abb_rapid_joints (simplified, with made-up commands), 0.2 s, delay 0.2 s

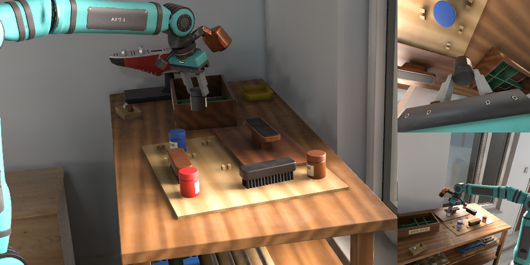R joints 1 0 101 4 62 -13, 724 3 961, 30 5 -95, -19 98 0, 45. Base. Camera -364 -1482 1472, 56 76 -33, 79 -61 -7
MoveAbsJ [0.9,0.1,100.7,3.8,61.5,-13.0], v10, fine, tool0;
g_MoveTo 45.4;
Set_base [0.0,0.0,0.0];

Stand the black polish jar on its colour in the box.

MoveAbsJ [-0.8,2.8,96.5,10.6,65.3,-34.8], v150, fine, tool0;
g_MoveTo 35.5;
Set_base [0.0,-0.1,0.0];
